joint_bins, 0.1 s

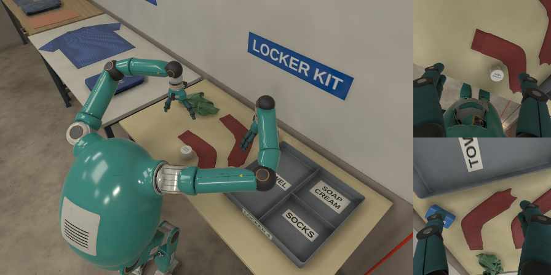R joints 73 97 -19 97 -77 105 60, 479 -425 945, 5 8 -100, -83 55 0, 126, tips 0 -75 146, 12 74 147, -12 74 147. L joints 147 39 -78 89 -61 96 -6, 437 -46 1013, 0 0 -100, 0 -100 0, 126, tips 0 75 145, 12 -74 147, -12 -74 147. Torso joints 333. Base. Camera -372 -645 1856, 61 34 -72, 46 -89 -3

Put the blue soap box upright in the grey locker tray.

140 127 116 128 128 127 121 255 128 128 128 128 128 128 128 128 128 128 128 128 128 128 128 128 255 128 128 128 128 128 128 128 128 128 128 128 128 128
